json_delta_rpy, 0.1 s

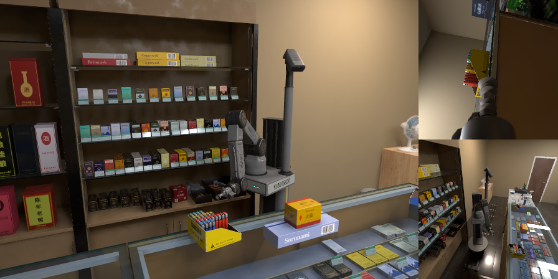R 557 169 1027, 98 18 -2, 6 -42 -91, 40. Base. Camera 1416 1057 1555, -66 -73 -19, -74 67 -1

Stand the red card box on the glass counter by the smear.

{"arm": {"position": {"x": 0.8, "y": -23.2, "z": -6.9}, "rotation": {"roll": 0.1, "pitch": 0.1, "yaw": -3.9}}}
